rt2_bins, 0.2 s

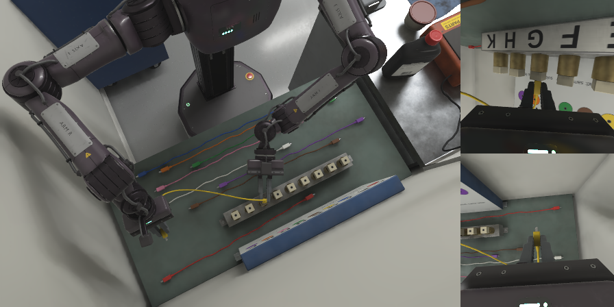R 529 -432 229, 42 1 -91, 0 -100 -1, 12. L 570 -128 103, 87 -44 -23, 45 89 -1, 12. Base. Camera 602 -259 1143, -19 9 -98, 44 90 0

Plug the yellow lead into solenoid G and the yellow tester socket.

0 128 128 128 128 128 128 255 128 128 128 128 128 128 195 128 128 128
